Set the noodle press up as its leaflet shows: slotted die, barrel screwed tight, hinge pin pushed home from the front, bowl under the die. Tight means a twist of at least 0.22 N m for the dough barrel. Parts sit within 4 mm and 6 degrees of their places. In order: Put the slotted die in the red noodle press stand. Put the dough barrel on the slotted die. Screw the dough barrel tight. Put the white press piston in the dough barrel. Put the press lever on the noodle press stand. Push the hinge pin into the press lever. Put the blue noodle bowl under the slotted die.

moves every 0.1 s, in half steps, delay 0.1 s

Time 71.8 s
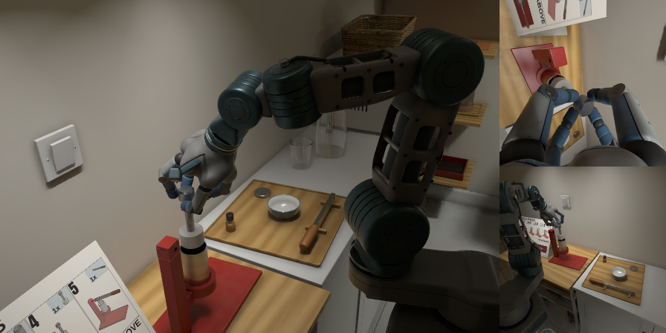C527 R466606430452581534492458590027t500478657i524500657m500524658r477500656e566543409

hold
Rt500515493m501476487
R500500500
R502510501
R502520501m501476487
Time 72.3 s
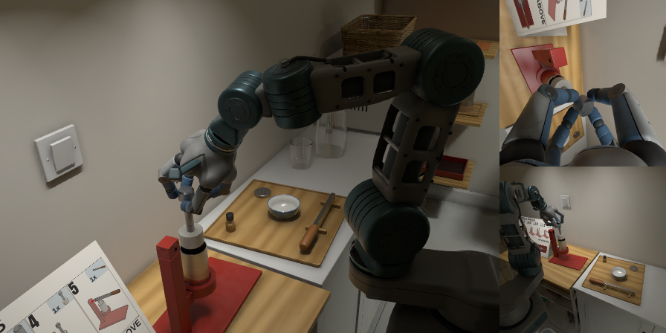C527 R465606431452581534492458590027t500478657i524500657m500524658r477500656e566543410

R502528501m501476487
R502536501m501476487
R501550498m501476488
R501562498
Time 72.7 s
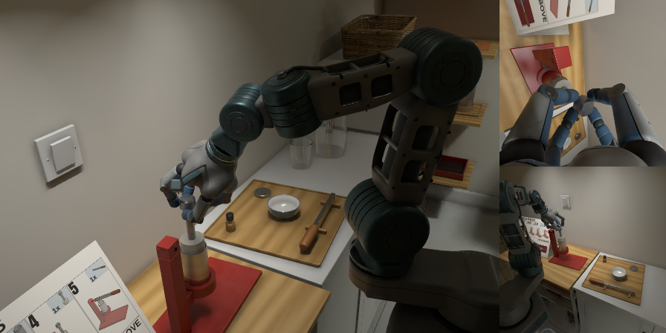C527 R466614431452581534492458590027t500478657i524500657m500524657r477500656e564543410

R501566498m501476487
R502562501m501476487
R502546501m501476488
R503528500m501476488
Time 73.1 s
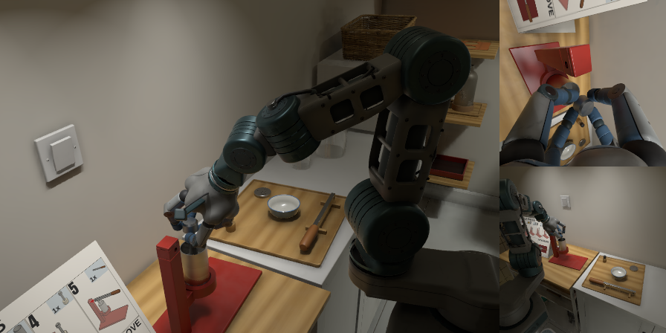C527 R466626431452581534492458590027t500478657i524500657m500524657r477500656e560542409

R501512498m501476488
Rm501476488
Rm501476488
Rm501476487
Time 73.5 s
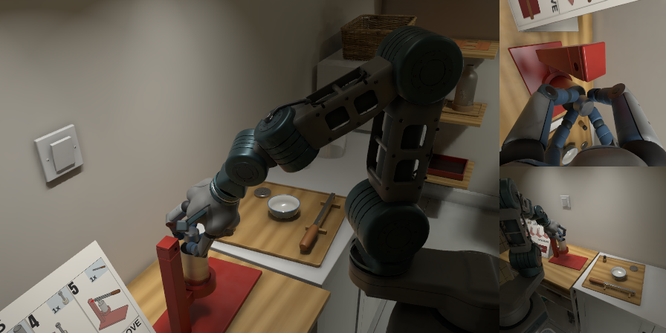C527 R466630431452581534492458590027t500478657i524500657m500524657r477500656e558542409

Rm502476487
R502500501t500511495i482500491m501481491r516500492
Rt500504499i494500498m500494498r505500498
Rt500499500i501500500m500501500r499500500
Rt500497500i503500500m500503500r497500500
Rt500495500i505500500m500505500r495500500
Rt500490499i509500499m500509499r490500500
Rt500491500r492500501
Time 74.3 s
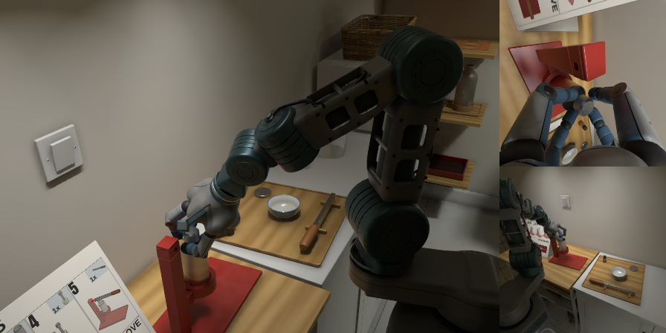C527 R466630431452581534492458590034t500474657i527500658m500527658r474500657e559542409

Rt500495500i504500500m500505500r495500501
R501496498m500501500
R510480490
R521462484
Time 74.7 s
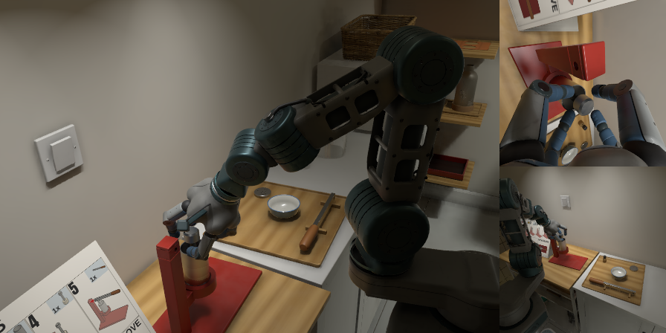C527 R466629431452581534492458590049t500467657i534500658m500534658r467500658e560542409

R525458482e544508510
R523464485
R512480492
hold
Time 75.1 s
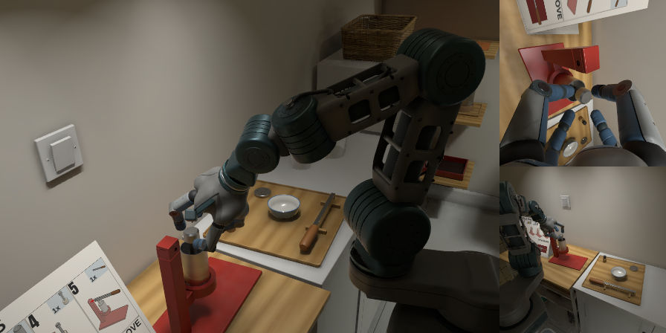C527 R470622427452581533492458590048t500467657i534500658m500534658r466500658e567544411

hold
hold
R526496522497498500500t500505500i495500500m500495500r505500500
R552492540
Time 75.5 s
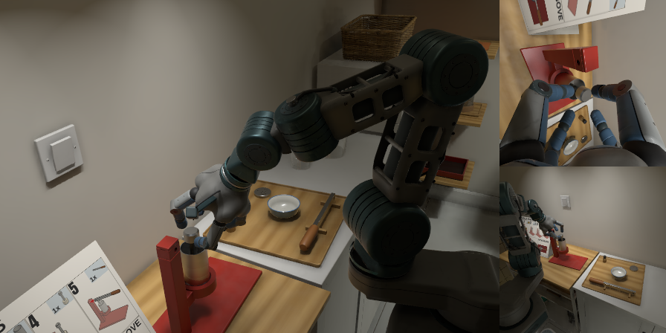C527 R471621427452581533492458591048t500467657i533500658m500534658r466500658e570545412

R574488558494496501500t500501500i498500500m500498500r502500500
R577492561494494501500t500504498i492500497m500492497r508500497e596532540
R562498551t500501500i498500500m500499500r502500500e571520568
R544504541498498499500t500505499i493500498m500493498r508500498e539502581
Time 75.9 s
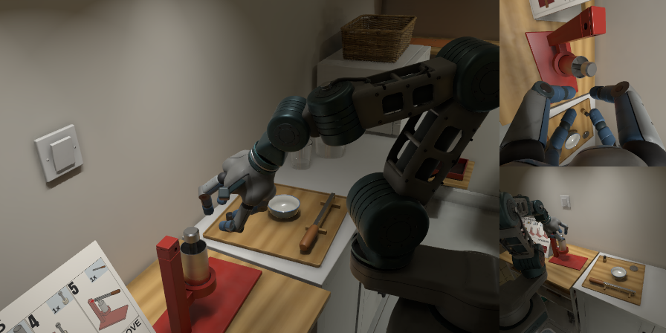C527 R484619437451582530490461591040t500470657i529500657m500529657r471500657e585549417

R535508534500498497500t500507498i489500496m500489496r511500496e524496572
R533508532t500499501i502500501m500502501r498500501e524494553
R538512539501498496500m500505502e526490544
R548526558504498493500i508500503e527482540
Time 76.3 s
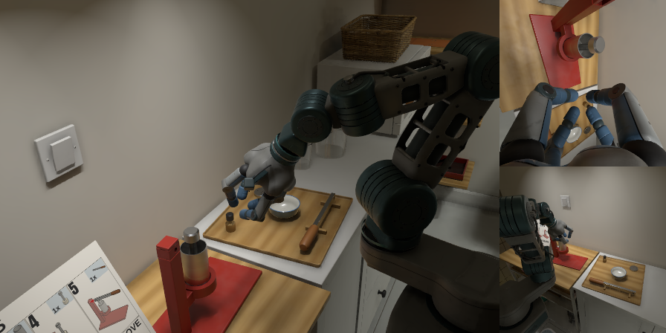C527 R493621445451582529488461591026t500476656i520500655m500521654r480500655e593550432

R555538571506500492500e525478526
R557544575508500491500e520478511
R554546576509500489500r499500500e509480502
R553548577509500489500e501484498
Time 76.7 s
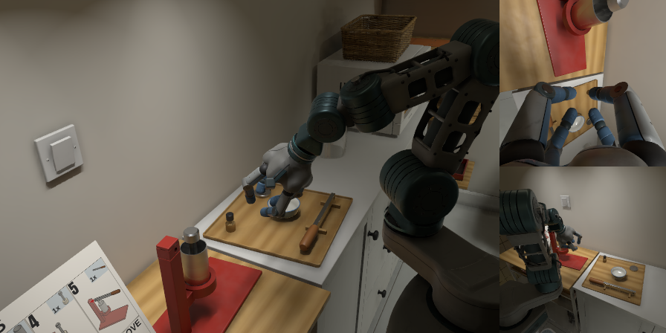C527 R505629461456584533485457589038t500472658i528500657m500528657r472500658e598544438

R557546578509500486500e497486500
R559542577507500485500e493490502
R559540577504500483500e489494507
R556540577498500480500e483500514
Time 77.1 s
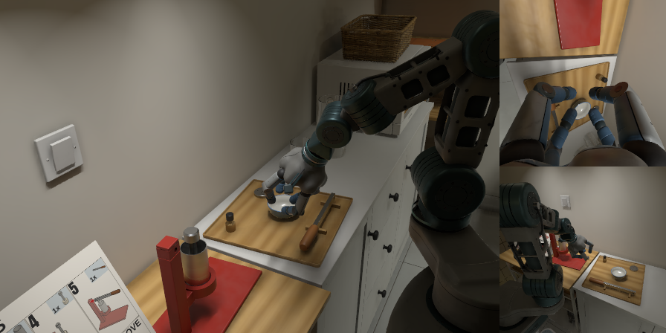C527 R516638476464585537481454587038t500472658i528500657m500528657r472500658e597542438

R557542575492500475500
R556540574487500471500
R551536570484500469500
R548532565481500469500
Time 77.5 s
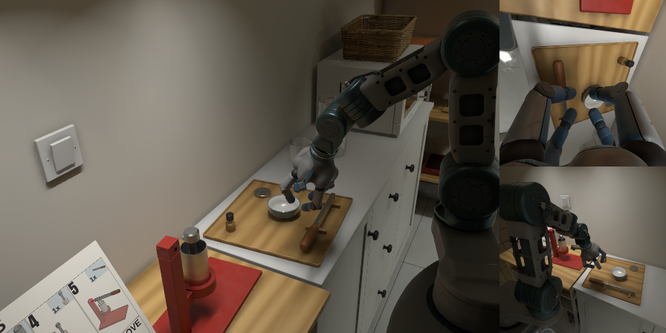C527 R528647492479592533473462589038t500472658i528500657m500528657r472500658e591543442

R543534561481500469500
R539542560483500470500
R533552551486500476500
R523558532491500485500
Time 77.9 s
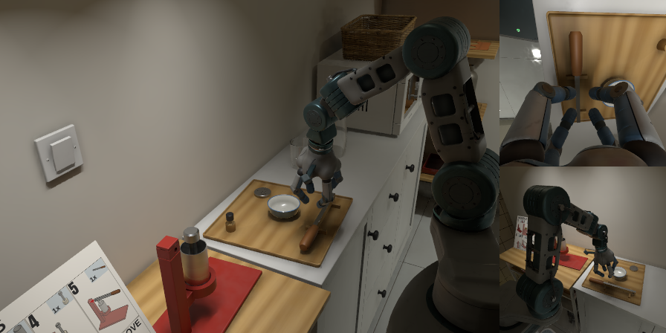C527 R539656506503598518466484593038t500472658i528500657m500528657r472500658e577549457

R509548515
R502524504
hold
hold
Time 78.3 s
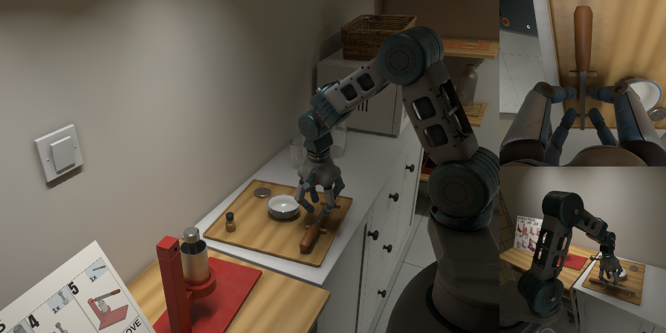C527 R541664509507599515465488593038t500472658i528500658m500528657r472500658e574552461

hold
R502528504
R504554508
R504556511
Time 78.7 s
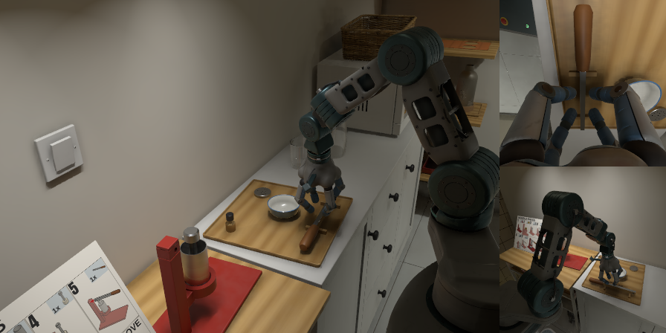C527 R541666509507598516465488593038t500472658i528500658m500528657r472500658e573553462

R502540507
R503520503
hold
R500500500
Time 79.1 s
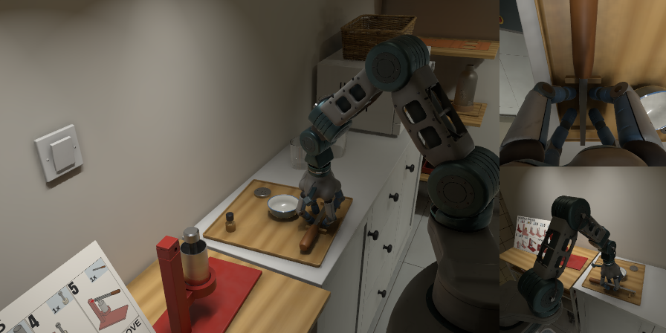C527 R542675511507598516465488593038t500472658i528500658m500528657r472500658e569557466

hold
Rt500506500i495500500m500495500r505500500
hold
Rt500506500i495500500m500495500r505500500
Rt500506500i495500500m500495500r505500500
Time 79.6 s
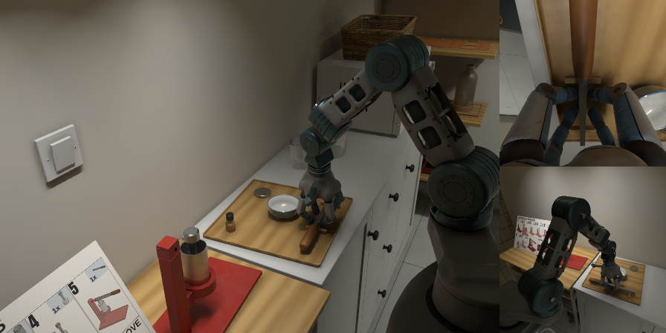C527 R542675511507598516465488593031t500476658i525500658m500525658r475500658e569557466

Rt500506500i495500500m500495500r505500500
Rt500506500i495500500m500495500r505500500
Rt500500499i497500500m500495500r505500500
Rt500503499i497500499m500498499r502500499
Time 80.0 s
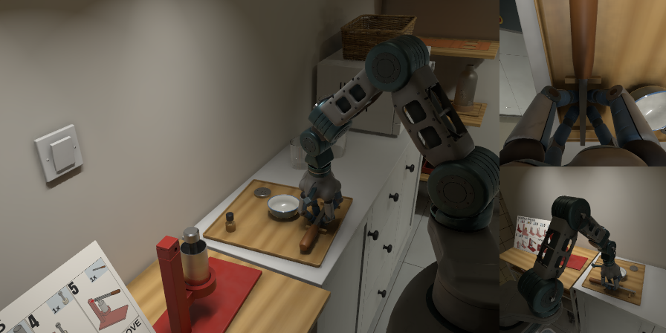C527 R542675511507598516465488593021t500481659i521500658m500521658r480500658e569557466

Rt500514493i481500490m500482490r517500490
Rt500525486i466500478m500467478r532500478
R500496500t500530480i458500467m500459468r541500468
R500474500i459500468m500460469r539500470
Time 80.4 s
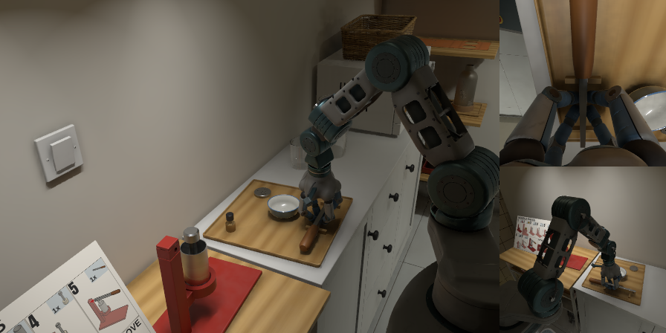C527 R542675511507598516465488593015t500484657i518500657m500518656r483500656e569557466

R500450500m500461470r538500471
R500440500i460500469r537500472e529480477
R500446500
R500466500
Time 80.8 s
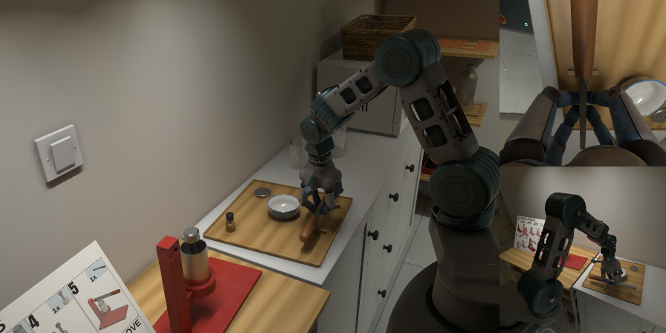C527 R542665511507598516465487593015t500484657i518500657m500518656r484500656e574553462

R498486499
hold
hold
R494490492500490503500
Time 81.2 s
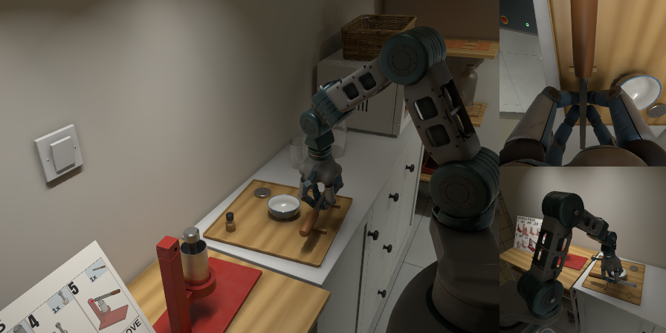C527 R542663511507598516465487593015t500484657i518500657m500518656r484500656e575552461

R486480483502480504500
R482472475505470507500
R479468472506464508500
R477466471508462506500
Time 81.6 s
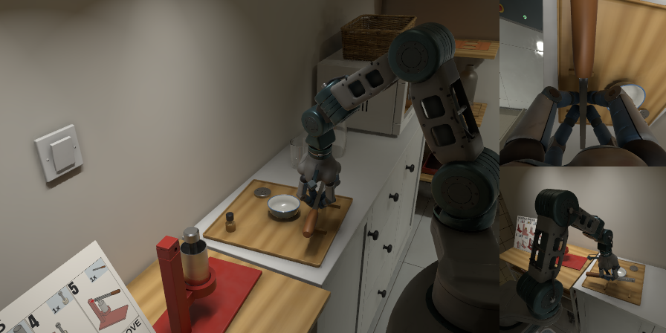C527 R538659507501598520451483585015t500484657i518500657m500518656r484500656e577550457

R476466470508462506500
R476468470509464505500
R479468469507464504500
R479468469509462502500
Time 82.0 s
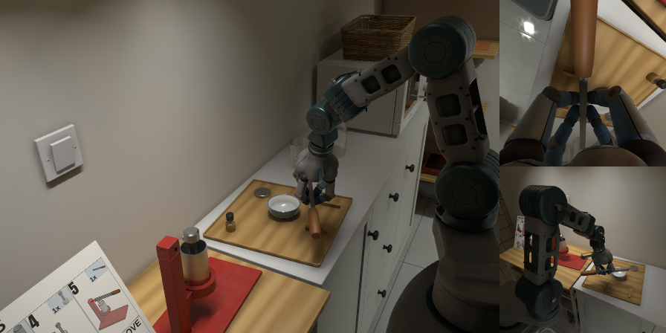C527 R533653501491596526430476567015t500484657i518500657m500518656r484500656e584546450

R476466470509462502500
R476466470510464500500
R474466471510464498500t500527482i460500468
R474468471508462496500
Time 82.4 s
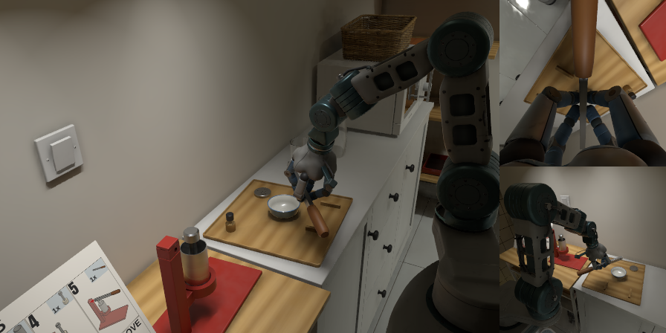C527 R527645494482594530413471540015t500484657i518500657m500518656r484500656e590543444

R473466470508462496500
R474466468508462496500
R474464468508464494500
R473466470508464494500
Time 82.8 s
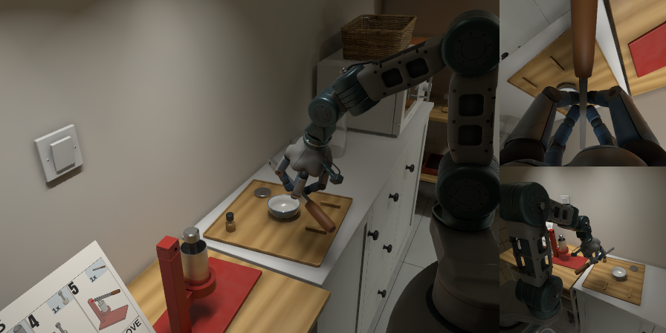C527 R522639489477593530406471516015t500484657i518500657m500518656r484500656e593543441

R472466472508462494500
R473466470506462492500
R473464470506462492500
R472464472506464492500
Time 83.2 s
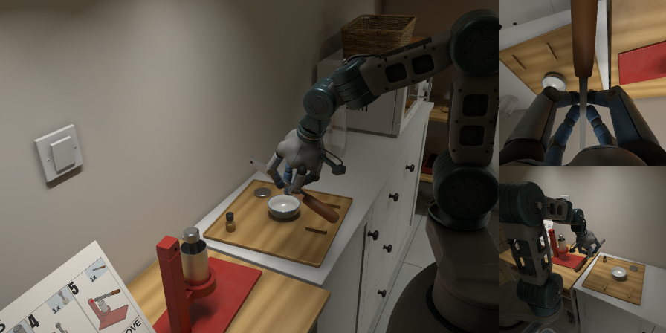C527 R516631481473592528404477484015t500484657i518500657m500518656r484500656e595542439

R472464472506464492500
R473466470506462492500
R473466470506462492500
R474466471506462492500
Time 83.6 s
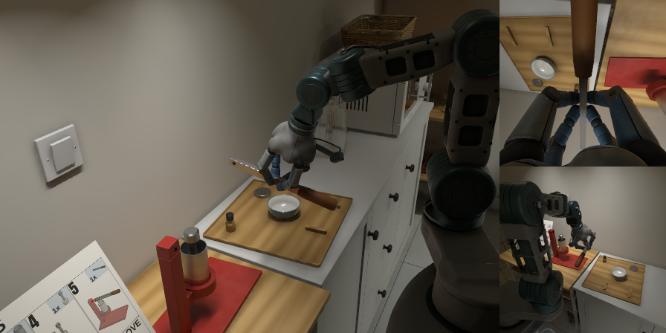C527 R510624475470592525411483457015t500484657i518500657m500518656r484500656e595542439

R472466472506462492500i459500467m501461470r537499473
R472466472506464492500m501461470
R472466472505464491500m501461470
R473468473505462491500m501461470
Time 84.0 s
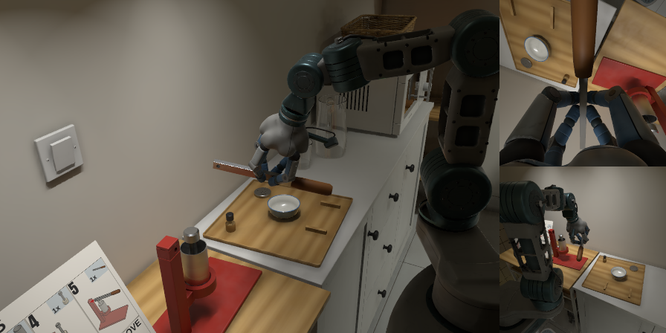C527 R504617469469593521426490434015t500484657i518500657m500518656r484500656e592542439

R473472473506462489500m501461470
R473478473505462488500m501461470
R472482474503464487500m502461470
R473486476503464487500m502461470r536499473
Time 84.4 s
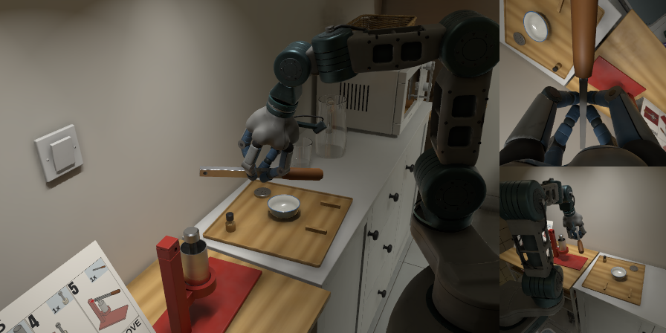C527 R498612463471595516447498415015t500484657i518500657m500518656r484500656e587542439

R473490476503464484500m502461470r536499473
R473496476501464483500m502461470r536499473
R474500478500466482500m502461470r536499473
R475504480500468482500i459499467m502461470r536499473
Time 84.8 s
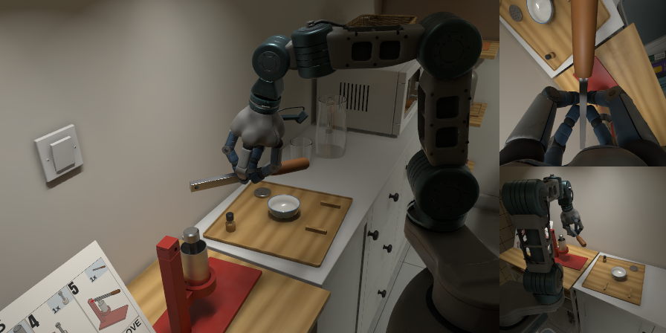C527 R493611459478597511468503405015t500484657i518500657m500517656r484500656e580543439

R475508480497466482500m502461470r536499473
R475510480495466481500m502461470
R477510481495466481500m502461470
R473514476495466481500m502461470
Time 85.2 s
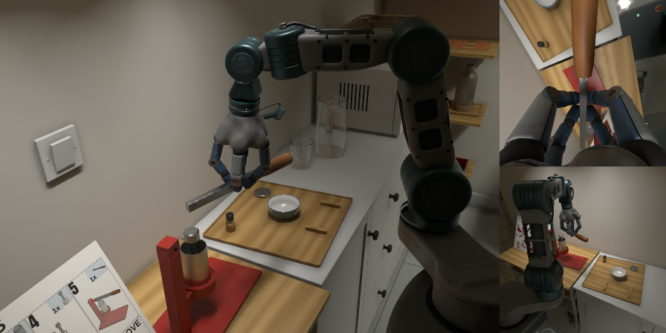C527 R488614454491600503496503400015t500484657i518500657m500518656r484500656e565545440

R469518469494470482500m502461470e434522505
R462522461495480488500m502461470
R465524458i459499466m502461470
R477516471500498500500t501527482i459499466m502461470
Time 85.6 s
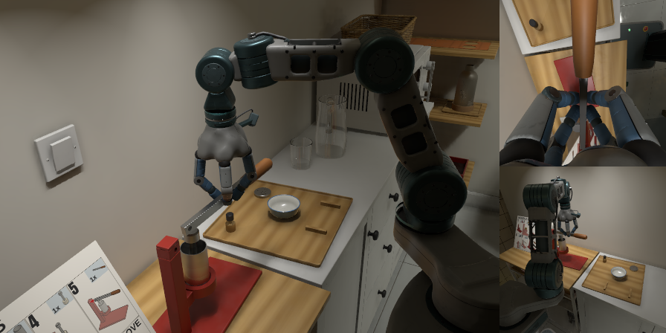C527 R481619446500600499512499401015t500484657i518500657m500517656r484500656e552549440

Rt501527482i459499466m502461470r536499474
R503498500t501527482i459499466m502461470r536499474
Rt501527482i459499466m502461470r536499474
R500498497501500498500t501527482i459499466m502461470r536499474
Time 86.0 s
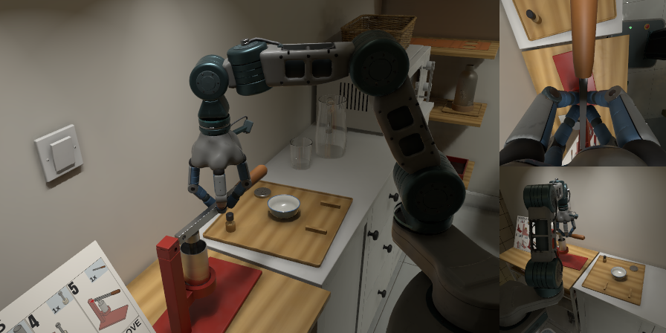C527 R480620444500600499512499401015t500484657i518500657m500517656r484500656e552549439

R495498496500500497500t501527482i459499466m502461470r536499474
R492500494498500496500t501527482i459499466m502461470r536499474
R491502492t501527482i459499466m502461470r536499474
R492500491t501527482i459499466m502461470r536499474
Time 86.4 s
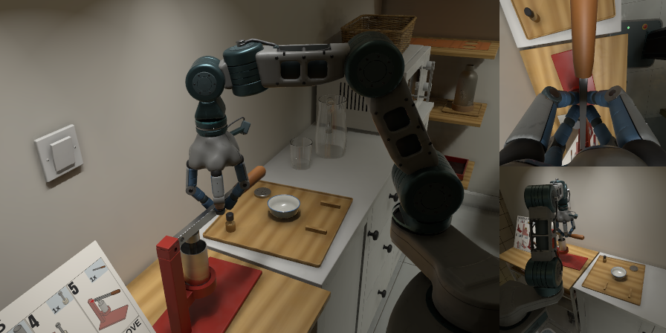C527 R478620443502600498512498401015t500484657i518500657m500517656r484500656e549550439

R498496493t501527482i459499466m502461470r536499474
R503494497t501527482i459499466m502461470r536499474
R505492497t501527482i459499466m502461470r536499474
R505490497t501527482i459499466m502461470r536499474
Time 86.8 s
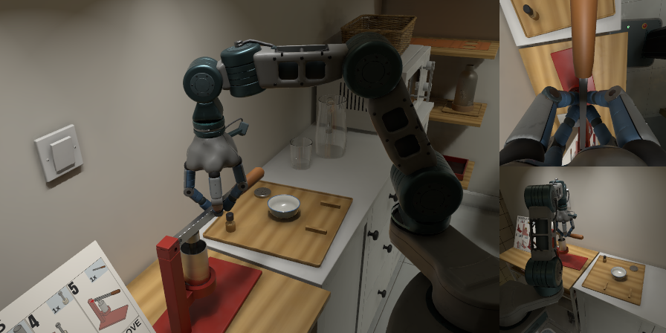C527 R478620442502600498512498401015t500484657i518500657m500517656r484500656e549550439

R505492497t501527482i459499466m502461470r536499474
Rt501527482i459499466m502461470r536499474
R500496497t501527482i459499466m502461470r536499474
R497498495t501527482i459499466m502461470r536499474
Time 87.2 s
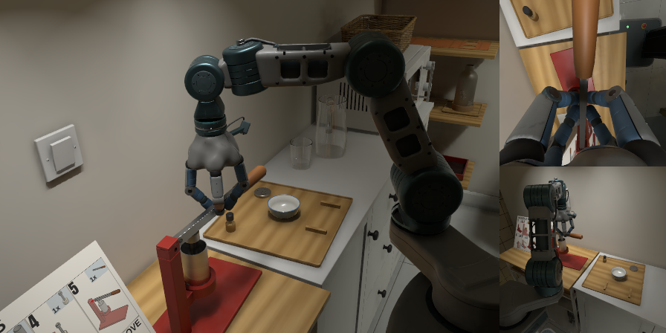C527 R479619442502600498511498401014t500484656i518500657m500517656r484500656e550549439

R497498495t501527482i459499466m502461470r536499474
Rt501527482i459499466m502461470r536499474
R501496498t501527483i459499466m502461470r536499474
Rt501527483i459499466m502461470r536499474
R500498500500498500500t501527482i459499465m502461470r536499474
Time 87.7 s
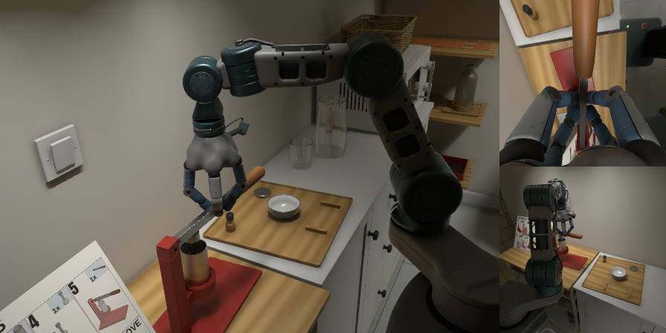C527 R478619441502600498511498401014t500484657i518500657m500517656r484500656e549549438

R491504505496488502500t501527482i459499465m502461470r536499474
R480510512491478505500t501527482i459499465m502461470r536499474
R477514515488474508500i459499465m502461470r536499474
R477514512489476507500t501527482i459499465m502461470r536499474
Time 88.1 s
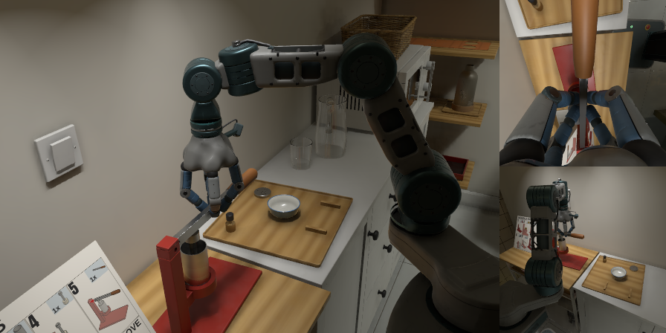C527 R475621443499600493524494403014t500484657i517500657m500517656r484500656e547551441

R478512508491478505500t501527482i459499465m502461470r536499474
R479510503492482504500t501527483i459499466m502461471r536499475
R485504496495490503500t501527483i459499466m503461471r536499475
R490500487t501527482i459499465m503461470r536499474
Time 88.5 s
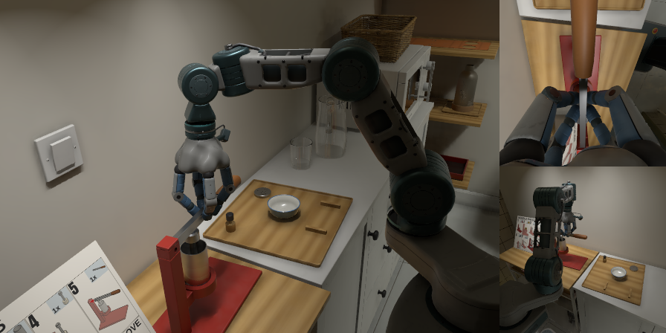C527 R470624443497599487536489407014t500484657i517500657m500517656r484500656e542553444

R493498484t501527482i459499465m503461470r536499474
R494498485t501527482i459499465m503461470r536499474
R498496490t501527482i459499465m503461470r536499474
Rt501527482i459499465m503461470r535499474
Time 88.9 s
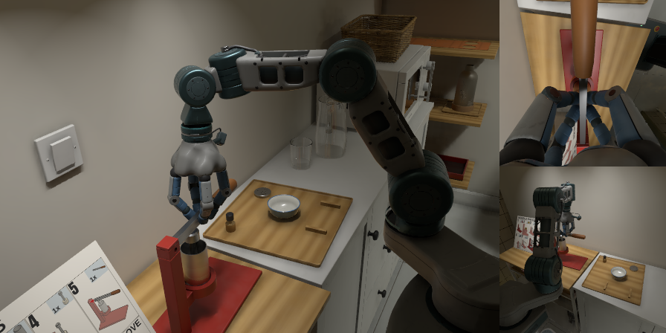C527 R469624441497599486536489407014t500484657i517500657m500517656r484500656e541553443

Rt501527482i458499465m503461470r535499474
R500498500i458499465m503461470r535499474
R500500500t501521488i467499476m502469479r528499482
Rt500507496i488500493m501489494r510500495
Rt500499500i501500500m500501500r499500500
Rt500497500i503500500m500503500r497500500
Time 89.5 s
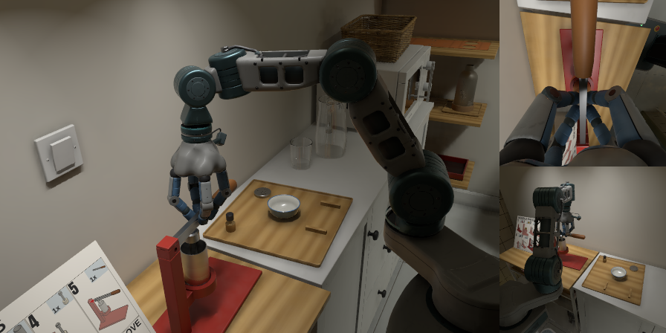C527 R469624440497599487536489407015t500483657i518500657m500518656r483500656e541553443

Rt500495500i504500500m500505500r495500500
Rt500490500i509500500m500510500r490500500
Rt500489500i510500500m500511500r488500501
Rt500493500i507500500m500506501r493500501
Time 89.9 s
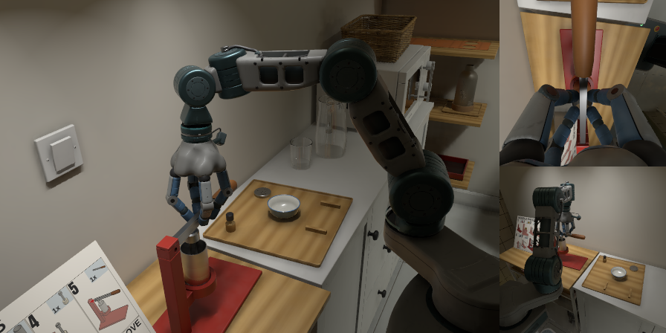C527 R469624440497599487536489407027t500477657i523500657m500523657r478500656e541553443

R500496500t500498500i502500500m500501501
R500476503r501500500
R502454507r501500500
R501448508
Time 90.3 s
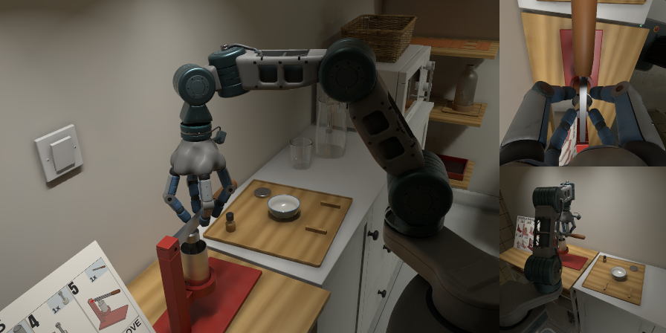C527 R469620441497599487536489407039t500471657i529500657m500529658r471500657e540552443

R501458506
R502476501
hold
hold
